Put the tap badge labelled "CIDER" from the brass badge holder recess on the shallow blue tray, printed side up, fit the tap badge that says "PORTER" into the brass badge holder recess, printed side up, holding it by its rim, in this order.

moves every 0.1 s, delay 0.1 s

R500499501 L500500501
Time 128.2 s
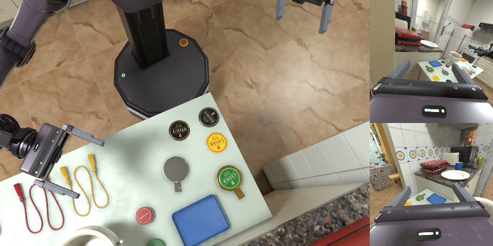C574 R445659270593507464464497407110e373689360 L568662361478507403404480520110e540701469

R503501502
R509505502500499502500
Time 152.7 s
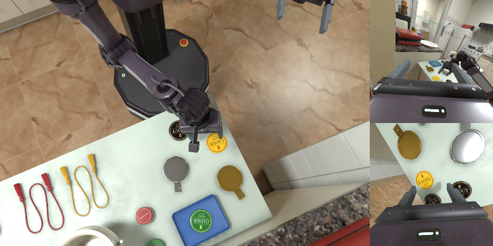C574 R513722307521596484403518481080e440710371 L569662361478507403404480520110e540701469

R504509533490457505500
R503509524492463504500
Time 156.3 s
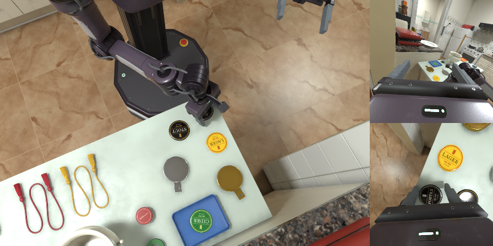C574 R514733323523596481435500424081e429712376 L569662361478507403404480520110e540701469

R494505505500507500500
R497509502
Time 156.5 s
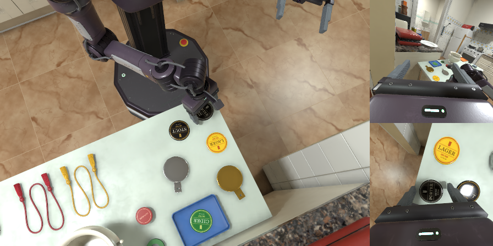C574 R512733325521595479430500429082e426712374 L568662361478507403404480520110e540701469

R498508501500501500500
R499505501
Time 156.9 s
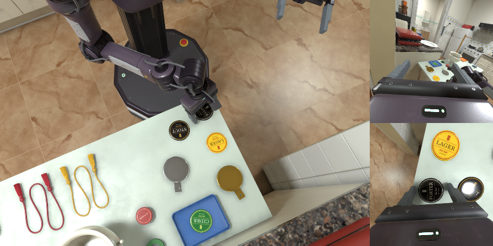C574 R512736325521595479428500430082e424712374 L568662361478507403404480520110e540701469

hold
R499503500500500501484
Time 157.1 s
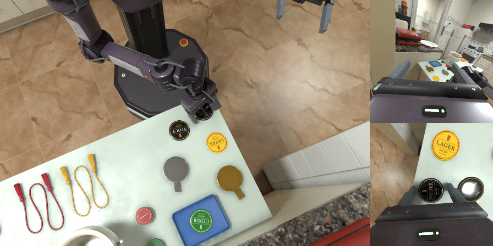C574 R512736325521595479428500430082e425712374 L568662361478507403404480520110e540701469

hold
hold
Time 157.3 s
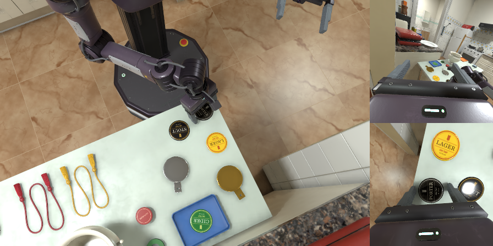C574 R512736325521596479428500430082e425712374 L568662361478507403404480520110e540701469

hold
hold
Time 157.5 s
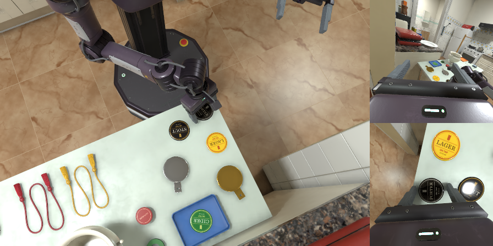C574 R512736325521596479428500430069e425712374 L569662361478507403404480520110e540701469

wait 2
R498503500500500500496
hold
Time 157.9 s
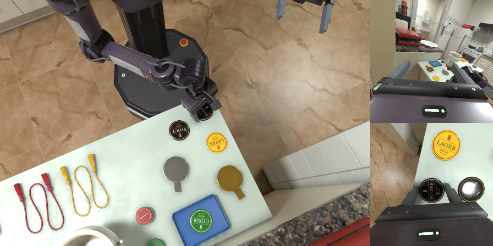C574 R512736325521596479428500430069e425712374 L569662361478507403404480520110e540701469

hold
R498496500
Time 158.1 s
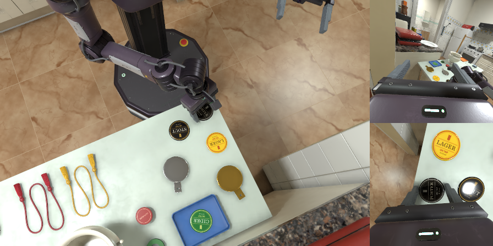C574 R512736325521595479428500430069e425712374 L569662361478507403404480520110e540701469

R499489498
R502478490500502500500
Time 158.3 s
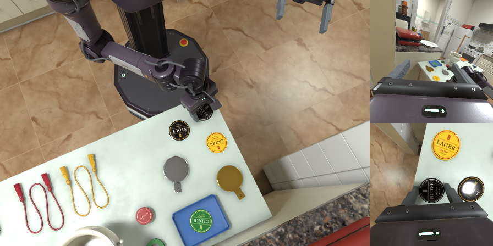C574 R512735325521596479428500430069e426712375 L569662361478507403404480520110e540701469

R505472481500504500500
R510480467500507500500
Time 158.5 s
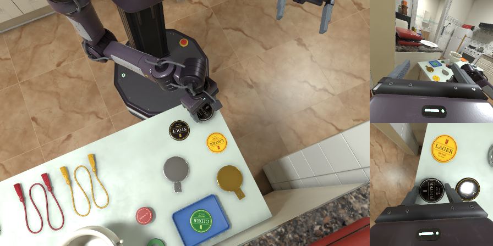C574 R513729322520596479427500432069e432711374 L568662361478507403404480520110e540701469

R514493455500510500500
R515500449500511500500
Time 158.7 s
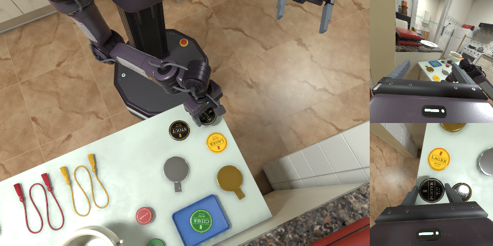C574 R516726314518596478423500436069e438710367 L569662361478507403404480520110e540701469

R515501449499511500500
R514501451499510500500
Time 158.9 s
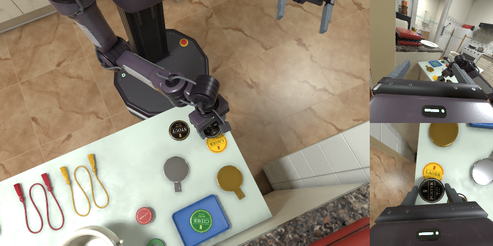C574 R519727303516596477418500443069e443707360 L569662361478507403404480520110e540701469

R513501454499510499500
R511501461499509499500
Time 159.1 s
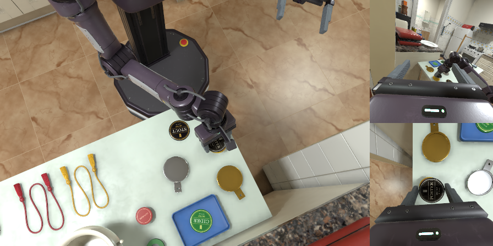C574 R523727292514596475414499450069e447704352 L569662361478507403404480520110e540701469

R508501469499507499500
R505500479499504499500
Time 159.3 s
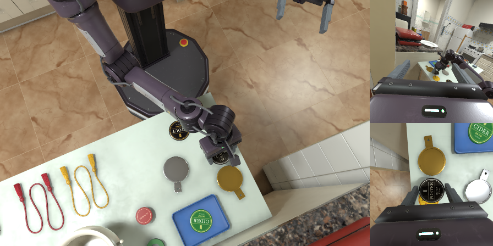C574 R525727284512596474411499455069e449701347 L569662361478507403404480520110e539701469

R503500486499503500500
R501499492500502500500
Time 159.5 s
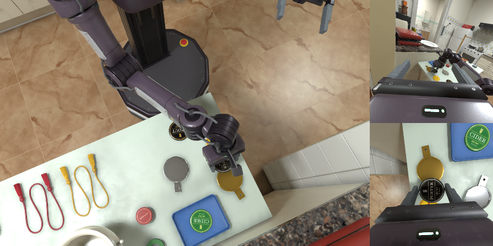C574 R527728280512596473409500458069e450699345 L569662361478507403404480520110e539701469

R500499496
hold
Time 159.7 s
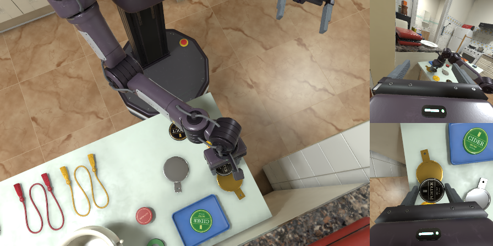C574 R527728278512596474409500459069e451699344 L569662361478507403404480520110e539701469

hold
hold
